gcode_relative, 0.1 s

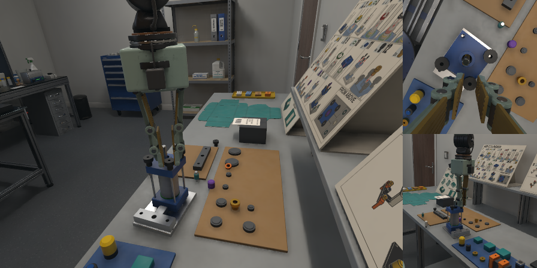R 657 107 984, 0 0 -100, 100 3 0, 23. Camera 707 -368 1248, 6 91 -42, 99 -9 -5

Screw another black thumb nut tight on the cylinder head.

G91 G1 X0.0 Y-0.2 Z0.0 A0.0 B0.0 C-8.9 S14.7
